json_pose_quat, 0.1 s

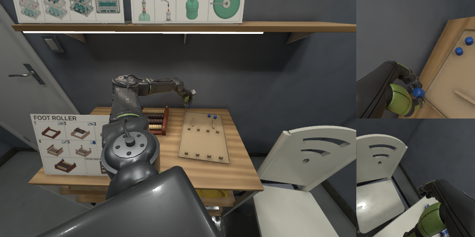R 454 -187 381, 0 0 -100, 100 0 0, 96, tips 15 -12 123, 21 106 124, 4 106 125, -13 107 122, -28 104 102. L 446 659 100, 1 -1 -100, -90 -44 -1, 14, tips 15 -31 124, 23 -61 125, 6 -60 125, -10 -41 57, -22 -41 52. Base. Head 62 42. Camera 60 76 600, 35 65 -67, 88 -47 0
{"right": {"position": [0.454, -0.187, 0.381], "rotation": [0.001, -0.707, -0.707, 0.001], "gripper": 0.096, "thumb": [0.015, -0.012, 0.123], "index": [0.021, 0.106, 0.124], "middle": [0.004, 0.106, 0.125], "ring": [-0.013, 0.107, 0.122], "little": [-0.028, 0.104, 0.102]}, "left": {"position": [0.446, 0.659, 0.100], "rotation": [0.000, -0.848, 0.530, -0.005], "gripper": 0.014, "thumb": [0.015, -0.031, 0.124], "index": [0.023, -0.061, 0.125], "middle": [0.006, -0.060, 0.125], "ring": [-0.010, -0.041, 0.057], "little": [-0.022, -0.041, 0.052]}, "base": [0.000, 0.000, 0.000], "head": [1.083, 0.735]}

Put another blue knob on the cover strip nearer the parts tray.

{"left": {"position": [0.405, 0.691, 0.101], "rotation": [0.000, -0.877, 0.481, -0.005], "gripper": 0.000, "thumb": [0.015, -0.042, 0.121], "index": [0.023, -0.055, 0.123], "middle": [0.006, -0.055, 0.123], "ring": [-0.011, -0.042, 0.056], "little": [-0.022, -0.042, 0.051]}}
